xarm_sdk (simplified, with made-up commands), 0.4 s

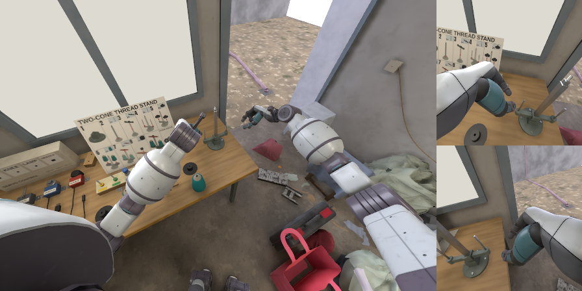R 799 -3 133, -18 65 -74, 96 27 0, 21, tips 22 30 153, 23 87 154, 9 54 93. L 630 232 185, 54 -29 -79, -44 -90 3, 8, tips 22 -38 153, 23 -78 155, 9 -55 92. Base. Camera 117 15 752, 61 13 -78, 20 -98 0
right.set_servo_cartesian([798.8, -2.9, 133.2, 179.8, -42.4, 105.6])
right.set_gripper_position(147)
right.move_thumb(21.7, 29.6, 152.7)
right.move_index(22.7, 87.1, 154.4)
right.move_middle(8.6, 54.1, 92.9)
left.set_servo_cartesian([629.5, 231.9, 184.9, 178.0, -37.4, -24.9])
left.set_gripper_position(57)
left.move_thumb(21.7, -38.1, 153.3)
left.move_index(23.3, -78.3, 155.3)
left.move_middle(8.8, -54.6, 92.4)
base.move(0.0, 0.0, 0.0)

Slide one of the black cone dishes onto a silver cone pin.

right.set_servo_cartesian([799.1, -2.9, 132.7, 179.8, -42.3, 105.5])
right.set_gripper_position(149)
right.move_thumb(21.8, 29.3, 152.7)
right.move_index(22.4, 86.4, 154.4)
right.move_middle(8.6, 54.2, 93.1)
left.set_servo_cartesian([619.9, 238.2, 195.3, 177.9, -37.2, -24.9])
left.move_thumb(21.7, -37.9, 153.3)
left.move_index(23.4, -77.5, 155.3)
left.move_middle(8.8, -54.5, 92.1)
